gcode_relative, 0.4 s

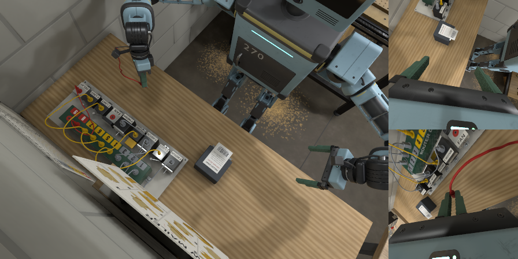R 449 -324 216, 30 27 -92, -49 -78 -39, 11. L 386 327 338, 10 -58 -81, -99 -16 -1, 110. Base. Camera 775 92 1140, -30 -14 -94, -60 79 7

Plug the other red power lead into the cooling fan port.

T1 G91 G1 X69.7 Y-34.9 Z19.8 A-14.5 B-12.8 C17.4 S0.0
